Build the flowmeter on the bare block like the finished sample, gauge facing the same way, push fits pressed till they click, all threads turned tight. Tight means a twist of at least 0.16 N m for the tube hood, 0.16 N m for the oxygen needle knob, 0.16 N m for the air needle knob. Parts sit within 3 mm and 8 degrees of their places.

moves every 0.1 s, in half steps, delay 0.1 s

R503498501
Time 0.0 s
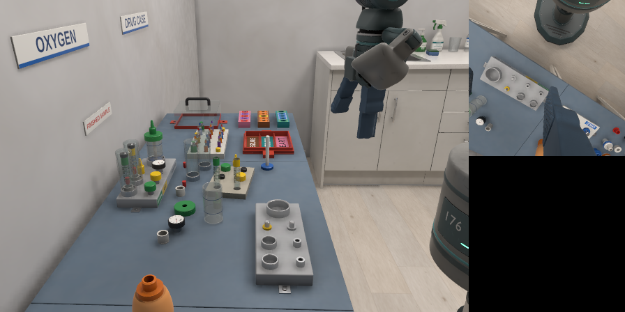C523 R559564418500600500524500403090e637447431

B502496500
B506487500
B511474500
B517462500
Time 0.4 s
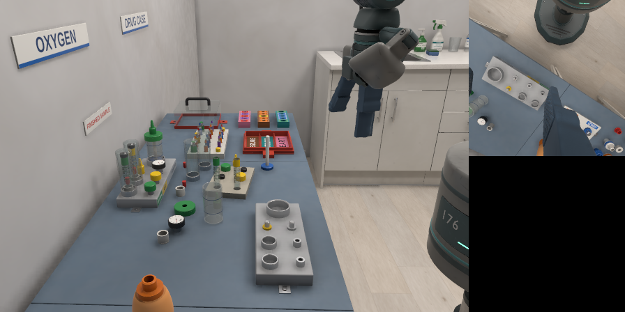C523 R557564420499600500524500403090e635447433

B521452501
B524446501
B526442500
B526442500
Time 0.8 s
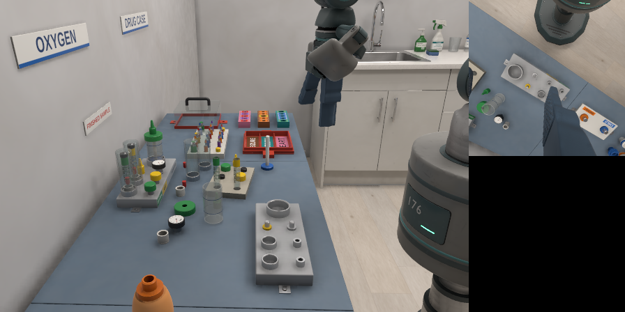C523 R543564438500600500524500403090e623447449

B524446501
B521453501
B516463500
B511475500
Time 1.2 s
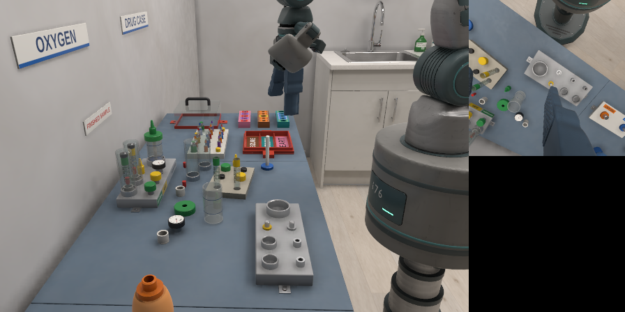C523 R528564457500600500524500403090e608447469

B505488500
hold
hold
hold
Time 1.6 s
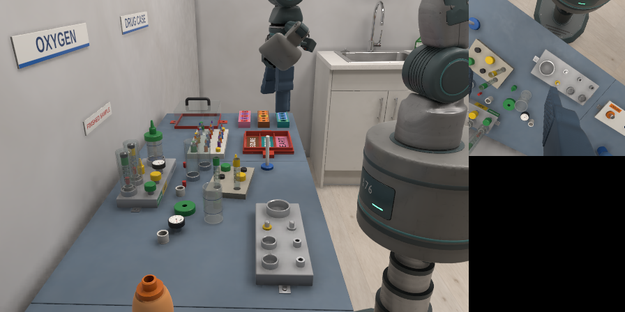C523 R525564460500600500524500403090e603447475

hold
hold
hold
hold
R489498529500490500500
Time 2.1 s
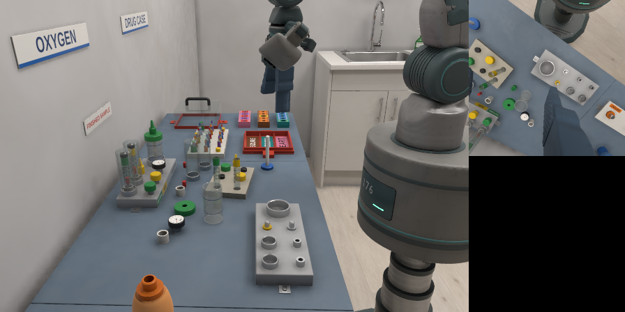C523 R525564460500600500524500403090e603447474

R474498560500480500487
R462500587500472500500
R457504597500466500476
R455510602500464500500
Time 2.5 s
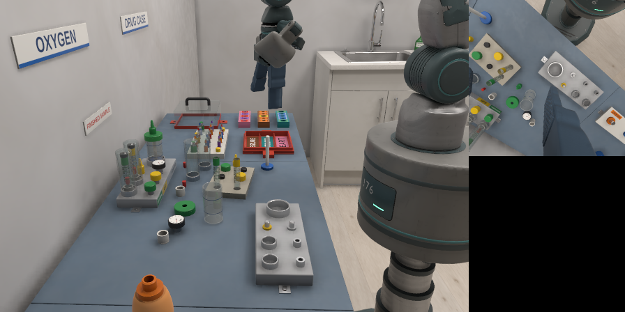C523 R520564471500600500536500407090e599448476

R455516601501464502479
R456522600503466501500
R457528597503466501491
R458538595503468501500
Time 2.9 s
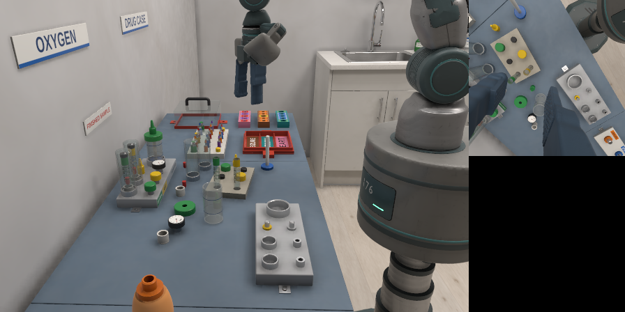C523 R510568492500600499559499419055e589451482

R459548590503468501500
R463560584503470501500
R466570576501472502500
R470580566501476502500
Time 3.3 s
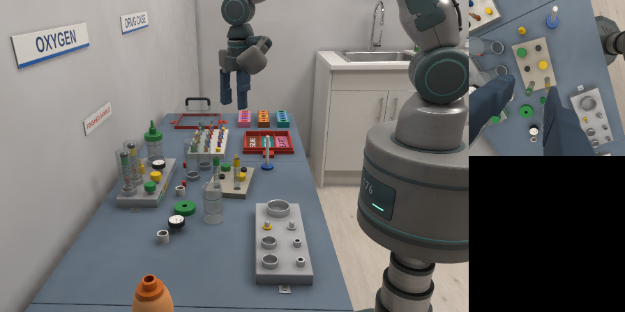C523 R501578511501600499576499435046e575457490

R475588557503480501500
R481596546503484503500
R487600534502488504500
R490602522501492502500
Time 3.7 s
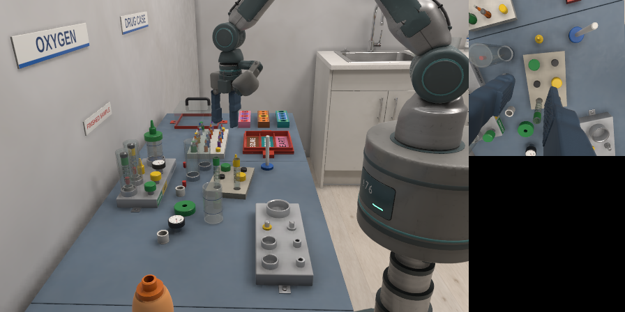C523 R496597524501600499585499447046e561468499

R493600514501494502500
R499584507
R502560504503498501500
R502530499
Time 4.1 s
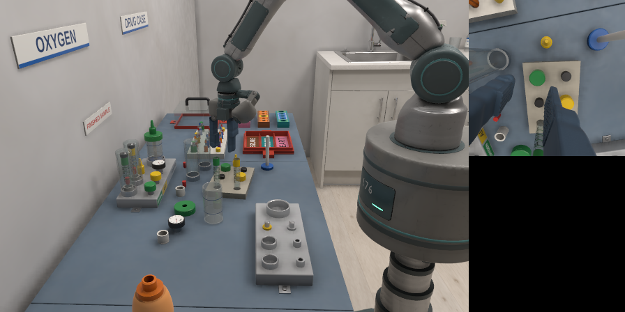C523 R494617528500600499587499451046e550479505

hold
hold
hold
hold
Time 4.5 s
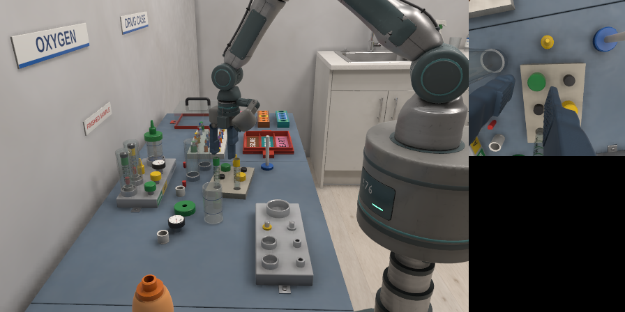C523 R494622528500600500587500451046e548482506

hold
R504496498
R504494498
R504494498
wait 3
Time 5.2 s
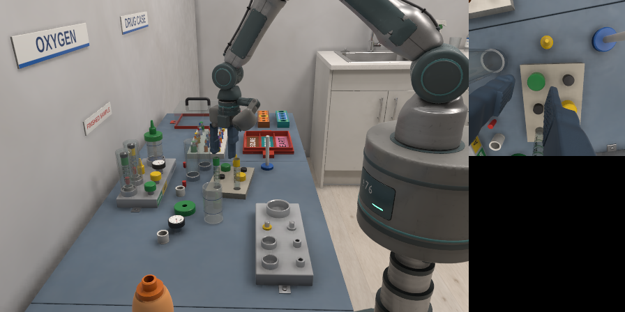C523 R494621528500600500587500451046e549481506

R504516498
R503532501498500501497
R503542501
R501540502500500500497
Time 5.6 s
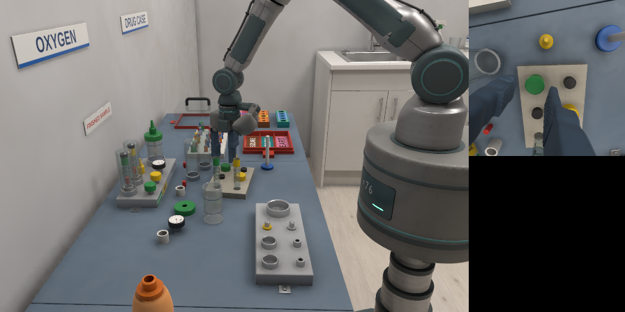C523 R494626528500600499587500451043e547484507

R502536499
R498528501501500502495
R498514501
R498504501
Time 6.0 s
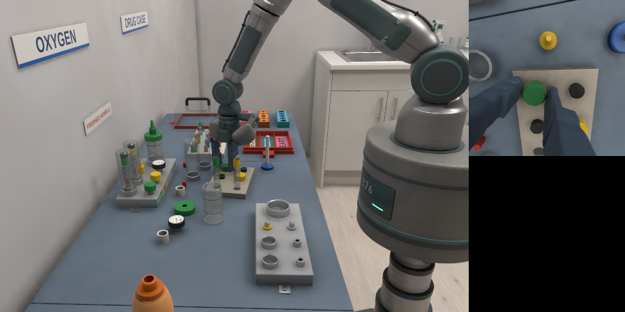C523 R493633528500600500587500451036e543489508

hold
hold
R502496499500500500491
hold
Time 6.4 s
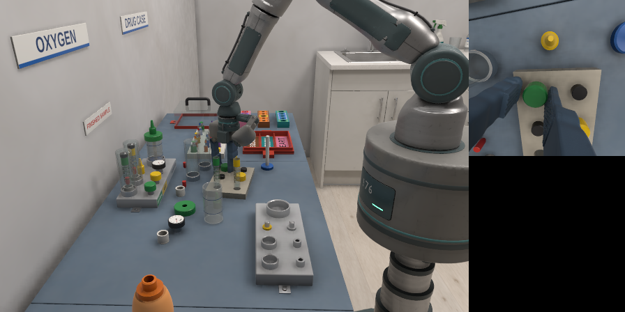C523 R493634528500600500587500451032e543490509

hold
hold
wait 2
R502466499
R503432497
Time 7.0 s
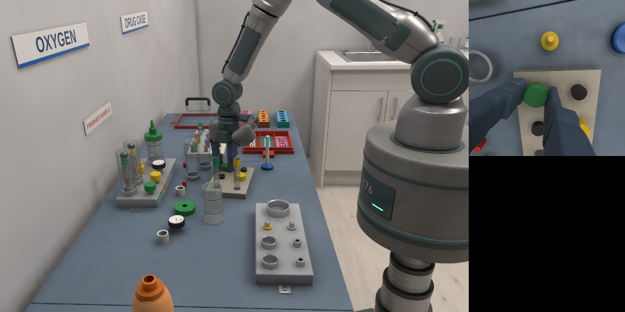C523 R493633528500600499587500451030e543490509

R506404489500494500500
R510398478500488500500
R514402461500478500500
R521414443499468498500
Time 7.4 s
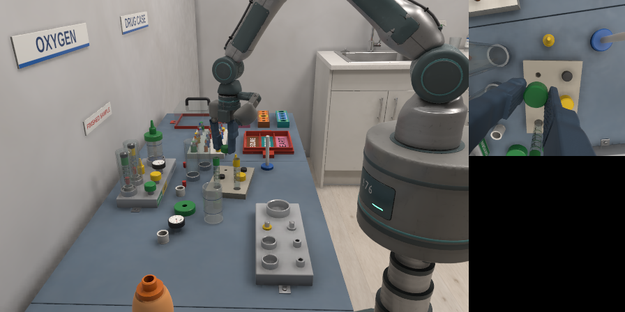C523 R494614526499600500590501456030e551478504

R526436421499454498500
R531456406499446498500
R534476398500440500500
R536488397500438500500
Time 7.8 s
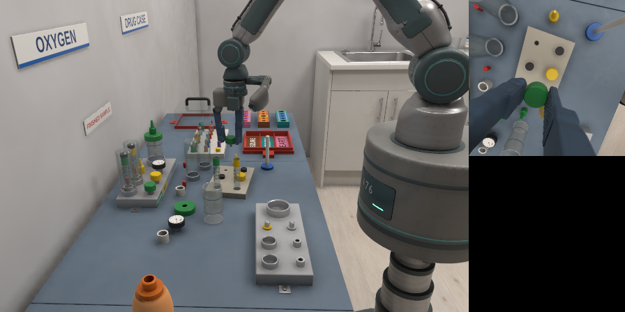C523 R499602509500600500599500489030e560467494

R536496397499438498500
R535498395497440499500
R535500395497440499500
R537500394498438501500
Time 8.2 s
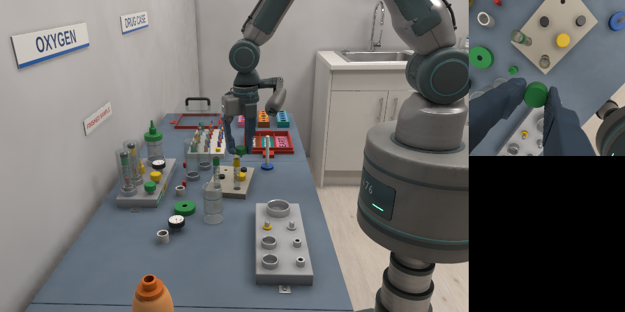C523 R506602487500600500594500534030e564463483

R537502394498438501500
R535502395497438499500
R534504393499438498500
R534506393499438498500
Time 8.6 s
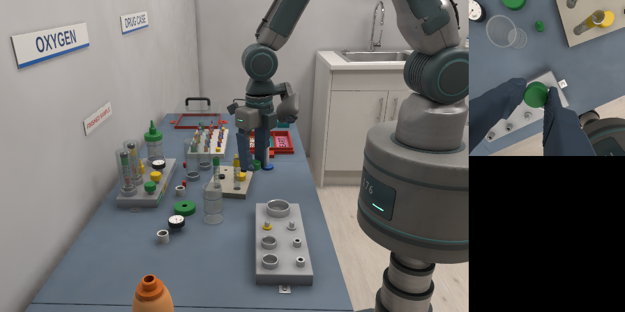C523 R513602465500600500570500572030e568460473

R534508393498438501500
R533510396497440499500
R534514398497440499500
R534516398497440499500
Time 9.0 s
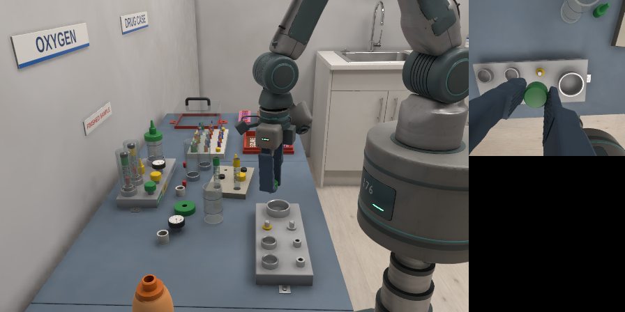C523 R520604443500600501532499595030e570461461

R534522398498440501500
R533528400498442501500
R530540408497446499500
R525548422497454499500
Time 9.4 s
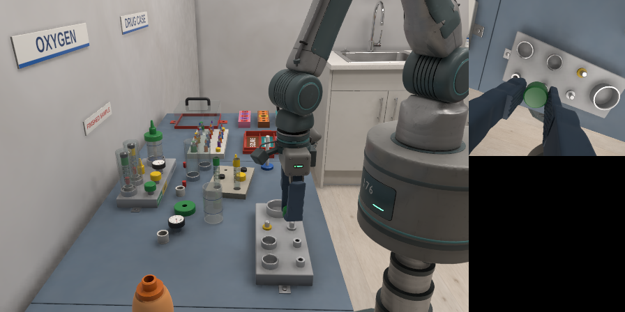C523 R527610422500600501489499599030e570464448

R516552447497468499500
R510546472497482499500
R503528492
hold
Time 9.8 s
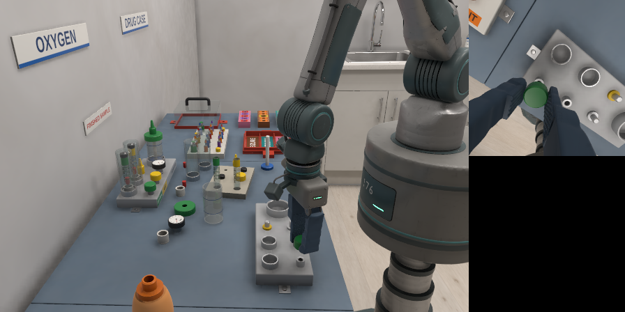C523 R530620412501600501469500595030e566471438

hold
hold
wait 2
R502498504
hold
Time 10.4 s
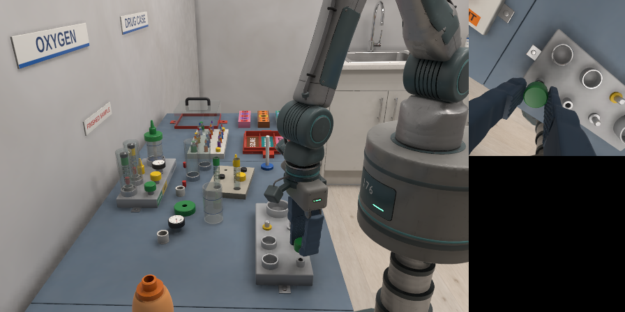C523 R530621412501600500469500595030e566472437

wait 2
R499500503
R499504503
R499508503
R501510502
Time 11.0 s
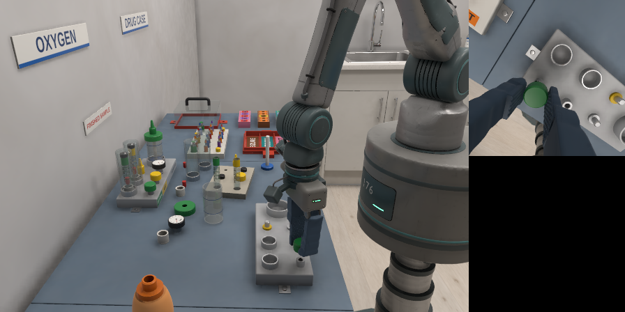C523 R530621412501600500469500595030e565472437

R501510502
R501508502
R501508502
R501510502
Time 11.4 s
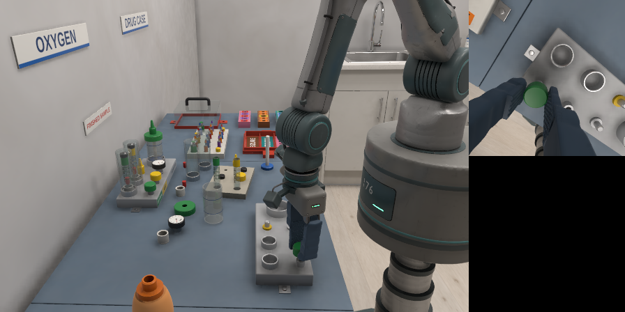C523 R530624412501600500469500595030e564474436

R501510502
R501510502
hold
hold
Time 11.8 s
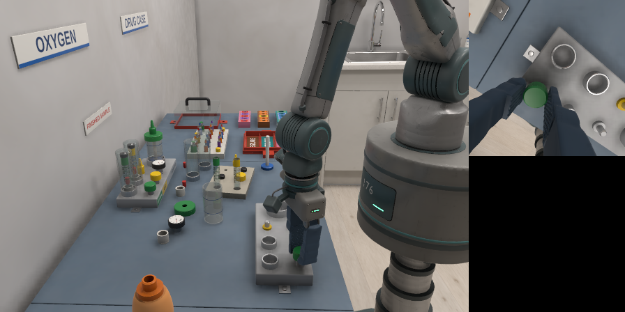C523 R530626412501600500469500595030e562475435

R506500504499542503500
R513500505499586503500
R516500502501612502500
R517500499500618500500
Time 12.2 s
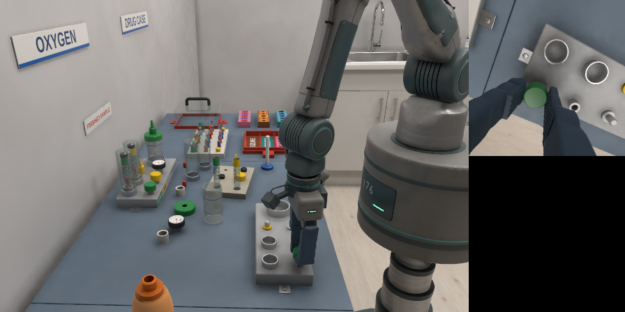C523 R531626412499600500498500600030e563475435

R516500497500622500500
R515500494500624500500
R511500491500626500500
R509500490498626501500
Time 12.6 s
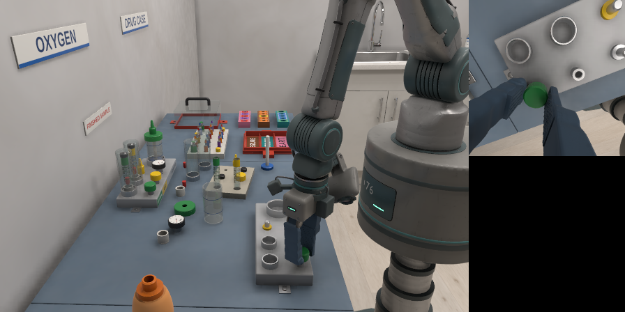C523 R534626411499600501575500566030e565475434

R504500489498624501500
R501500488498624501500
R498498490498624501500
R496500491498624501500
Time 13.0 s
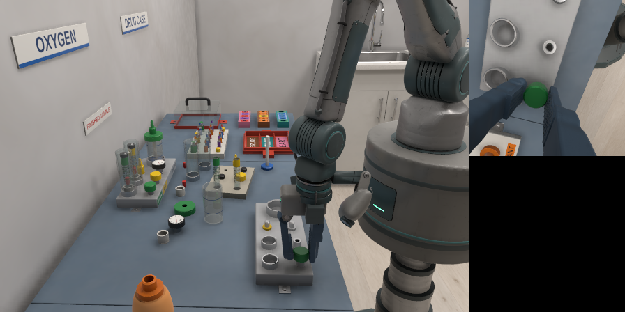C523 R534626407500600501599500483030e565475432

R492500492499626503500
R489500496501626502500
R488500499501624502500
R486500502501624502500
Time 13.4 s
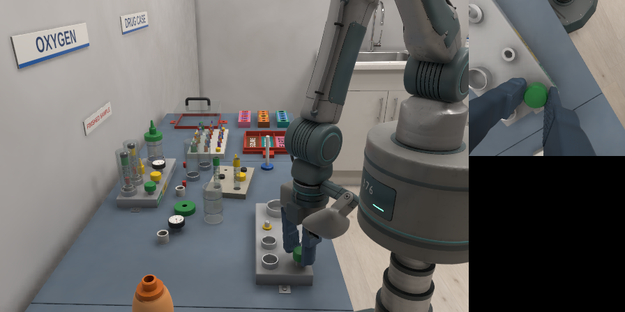C523 R532626405501600500549500413030e565476431

R487500506501624502500
R486500508503624501500
R488500512503624501500
R489500516503626501500
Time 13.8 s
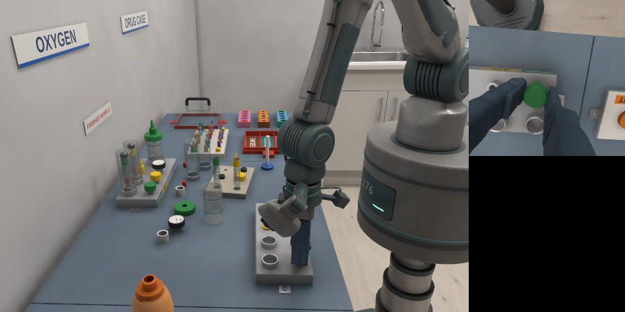C523 R529626405501600499463500407030e563477432

R493500518503626501500
R495500519503624501500
R500500520502624499500
R503500521502622499500
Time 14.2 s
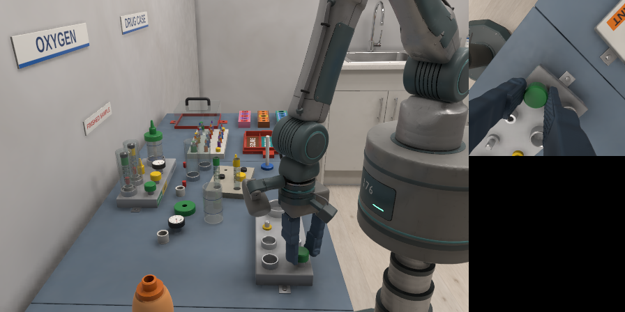C523 R527626407500600499404500471030e562477434

R506498519502616499500
R507498516502602499500
R506498513502564499500
hold
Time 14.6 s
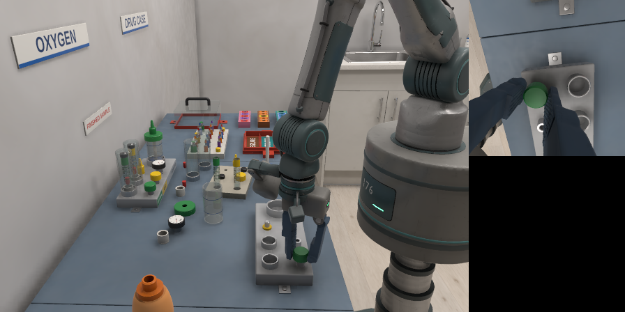C523 R527626410499600499414500551030e562476435

R502498505502504499500
hold
hold
R501498502500500500500
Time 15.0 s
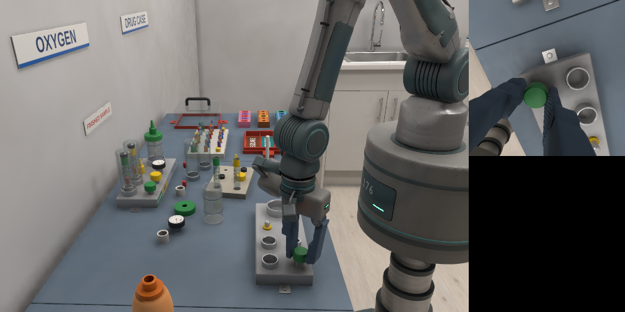C523 R528626411500600499420500561030e562476435

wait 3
R501498502500500500510
R502498504500498500500
hold
hold
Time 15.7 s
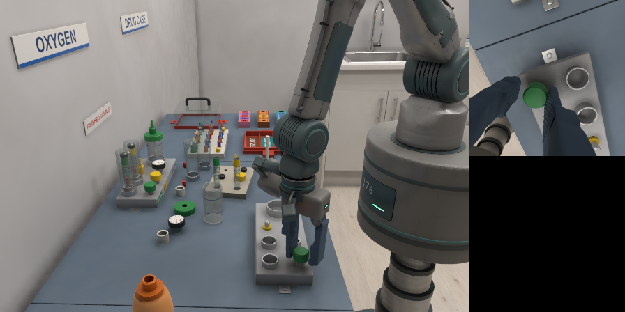C523 R528626411500600499420500560040e562476435

R501498502500496500500
R497498497500464500500
R490498493500422500500
R491496489500392500500
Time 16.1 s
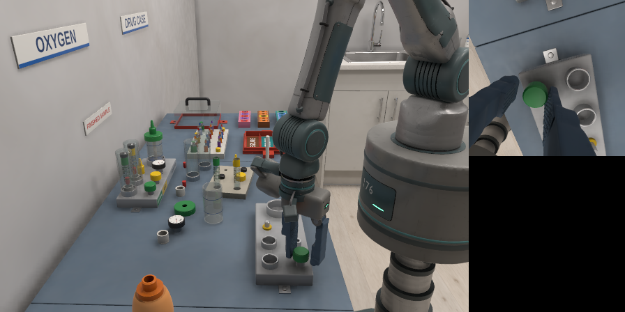C523 R527627410500600500415500552040e562476435

R498496486500382500500
R504498483500378500500
R508498483497378499500
R511498484497380499500
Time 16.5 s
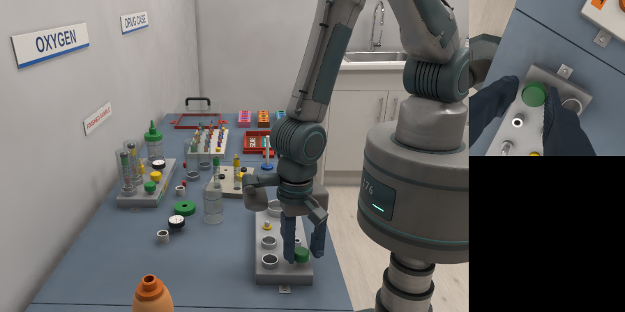C523 R526626407500600500404500473040e562477433

R515496489498380501500
R518496492500378500500
R520496496500378500500
R519498498499378498500
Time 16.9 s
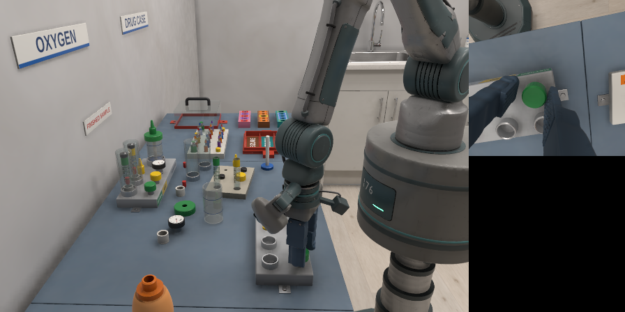C523 R529626404500600500460500408040e563477431

R521498504499378498500
R521498508499380498500
R518498512497380499500
R514498516497380499500
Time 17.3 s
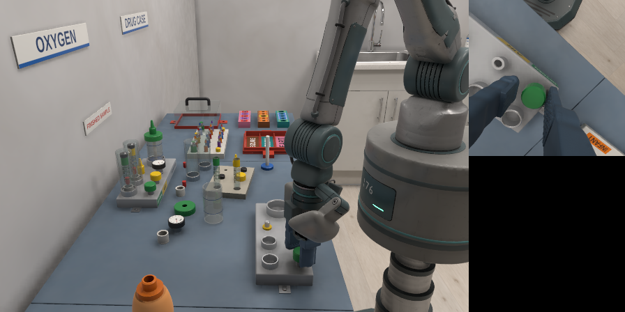C523 R533626404501600501545501411040e565476430

R512498519500378500500
R509496520500378500500
R505496522500378500500
R499498522499380498500
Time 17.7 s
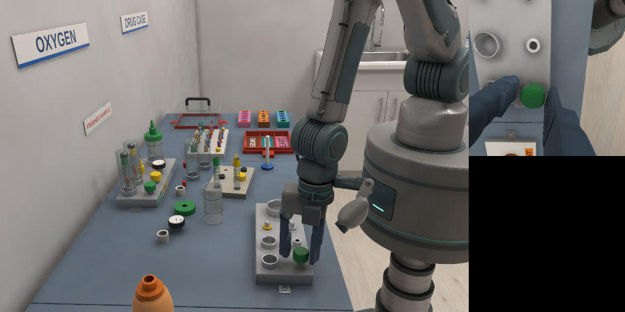C523 R535626407500600501598500478040e566475432

R495498519499380498500
R492498517500384500500
R490498511500394500487
R492498506500428500500
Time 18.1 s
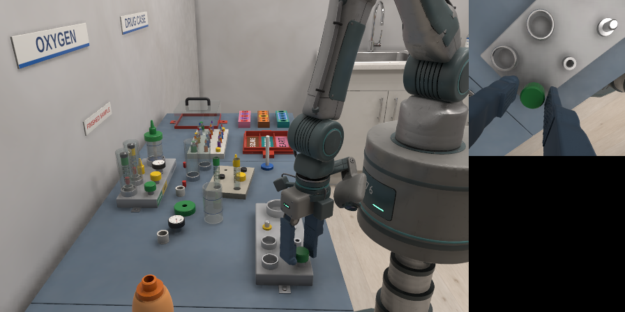C523 R534626411500600500580500560040e565474434

hold
hold
R504496505500504500500
R507496501500534500500
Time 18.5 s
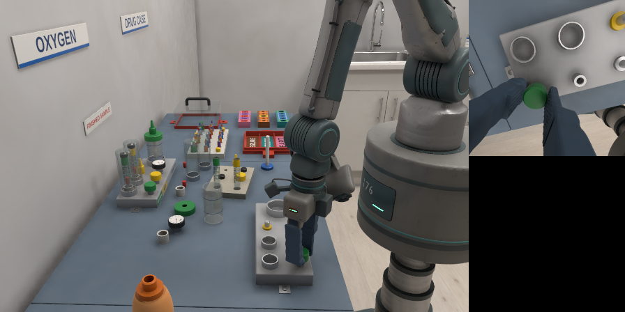C523 R533627411500600500557500582030e564475434

R510496498500574500500
R510496493501604502500
R509496490500618500500
R506496489498624501500
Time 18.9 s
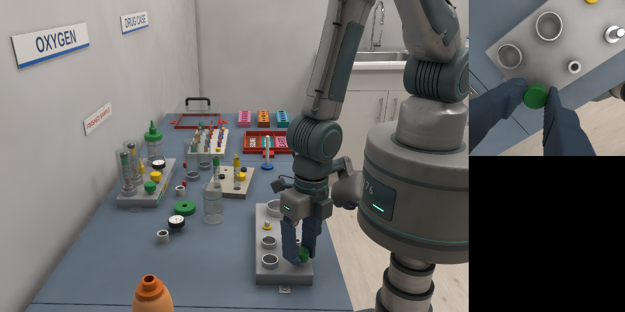C523 R534627410500600501587500550030e565475433

R503498488498626501500
R499498487498626501500
R495498489501624502500
R492498491501624502500
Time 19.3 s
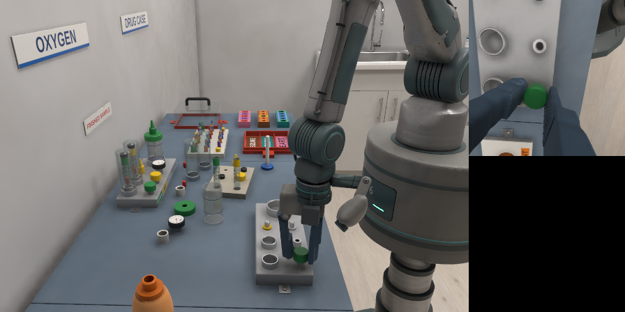C523 R534627407501600501593500464030e565476432

R489498494499626503500
R486498497499626503500
R485498500501624502500
R485498505501624502500
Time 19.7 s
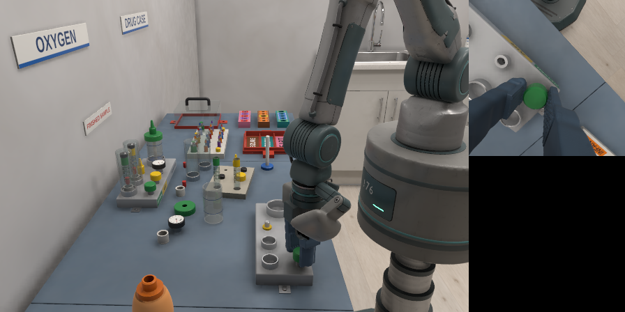C523 R532627405501600500531500405030e564477431

R484498507501624502500
R486498513503624501500
R487498515503624501500
R490496517503624501500
